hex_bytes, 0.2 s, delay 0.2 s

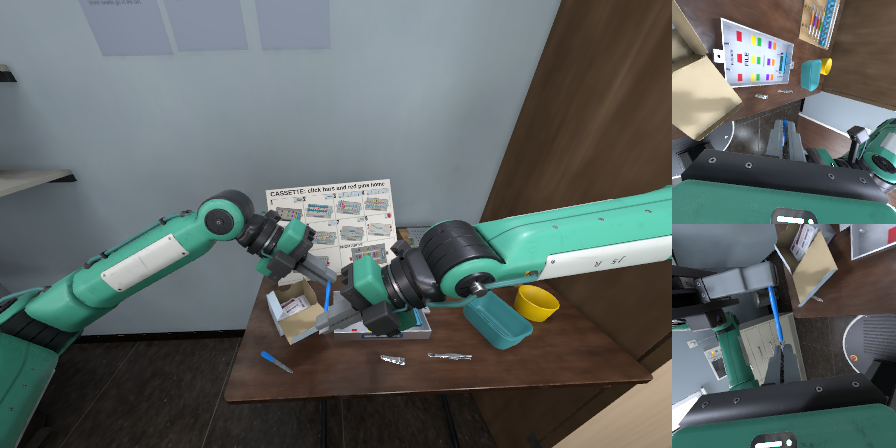R -15 303 220, -77 64 4, 64 77 -3, 2. L -16 303 317, 77 64 -2, 64 -77 -3, 5. Base. Camera 1295, 0 50 86, 100 0 0

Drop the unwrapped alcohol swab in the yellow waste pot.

77F7FC793800800800F3C800800800800800800FF3800800800
